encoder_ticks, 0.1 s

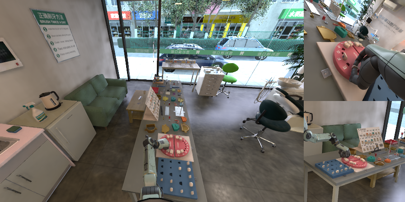R joints -8 17 67 -46 -71 81, 664 -58 6, 10 -14 -99, 46 -87 17, 1, tips 22 42 127, 25 69 131, 8 53 79, -13 50 70. Torso joints 819. Base. Head 5 36. Camera 115 8 939, 81 7 -59, 8 -100 0
1954,2246,2812,1525,1241,2968,1,22,42,127,25,69,131,8,53,79,-13,50,70,819,0,0,2048,2103,2456

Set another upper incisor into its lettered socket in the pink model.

1953,2246,2809,1522,1242,2970,2,22,40,127,25,70,131,8,53,80,-13,50,71,819,0,0,2048,2103,2456
